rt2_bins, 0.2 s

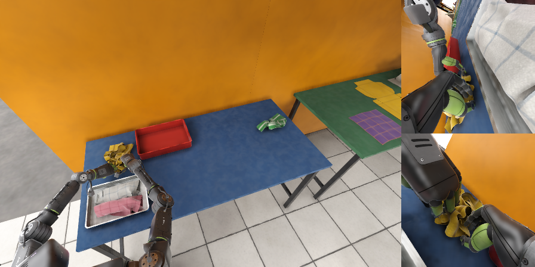R 732 -81 821, 28 14 -95, 88 37 31, 21, tips 15 27 124, 21 65 125, 4 62 125, -12 59 122, -28 64 109. L 695 15 820, 50 -3 -87, -12 99 -10, 13, tips 15 -31 124, 21 -58 126, 4 -59 125, -13 -60 122, -28 -62 110. Base. Camera -91 -360 1909, 64 -19 -74, -30 -95 -2

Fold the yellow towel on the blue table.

0 128 129 126 128 128 128 218 128 130 128 128 126 128 128 125 128 128 125 127 128 125 128 128 128 128 128 128 128 243 128 125 128 128 131 128 128 131 128 128 131 128 128 131 128 128 128 128
